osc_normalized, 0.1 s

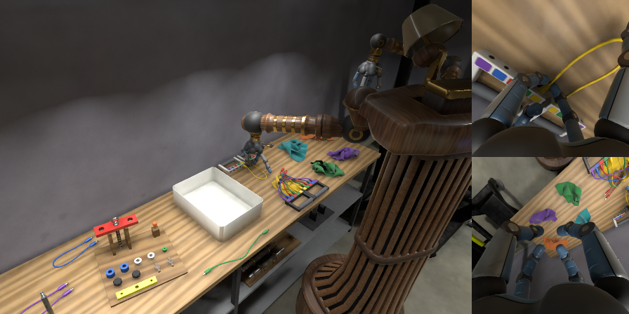R 569 -154 526, 0 0 -100, 81 58 0, 44, tips 0 -32 178, 31 0 179, 0 31 178, -32 0 179. L 693 447 19, 0 0 -100, -88 -47 0, 163, tips 0 148 155, 15 -2 179, 0 -34 132, -13 -3 179. Base. Camera -905 1088 1170, 80 -26 -54, -28 -96 5

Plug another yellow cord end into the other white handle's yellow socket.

[0.000, 0.000, 0.000, 0.000, 0.000, 0.000, 0.55, 0.000, 0.000, 0.000, 0.000, 0.000, 0.000, 0.000, 0.000, 0.000, 0.000, 0.000, 0.000, -0.007, -0.003, -0.001, 0.000, 0.000, 0.000, -0.67, 0.000, 0.000, 0.000, 0.008, 0.000, 0.000, 0.000, 0.000, 0.000, -0.024, 0.000, 0.006, 0.000, 0.000, 0.000]
